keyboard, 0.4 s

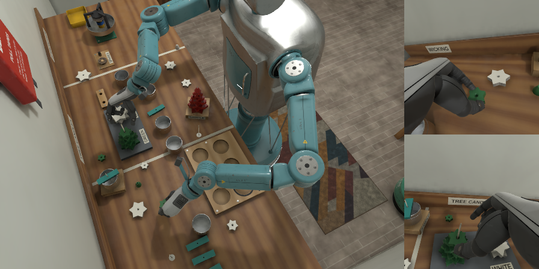R -292 876 545, -4 89 -46, -100 0 8, 41, tips 15 8 124, 15 85 126, 6 43 74. L -128 958 262, -40 89 22, 48 0 88, 13, tips 15 -26 124, 15 -65 125, 7 -44 67. Base. Camera 1017, 0 87 49, 100 0 0

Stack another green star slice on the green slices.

R> a42 r40 w67 e1 L> a44 r39 w67 e11 x13 middle 0 0 -2
